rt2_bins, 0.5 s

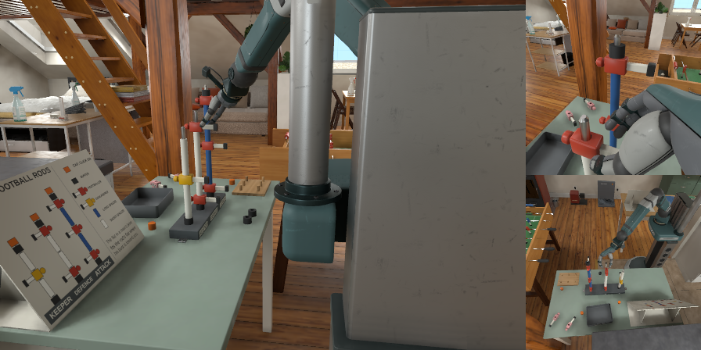R 618 504 320, 1 63 -77, 100 -1 1, 37, tips 16 21 124, 21 73 125, 4 72 126. Base. Camera -554 165 504, 95 13 -28, 13 -99 0

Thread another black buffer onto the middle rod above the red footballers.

0 130 79 134 86 119 149 140 128 126 128 128 130 128 128 132 128 128 128 128
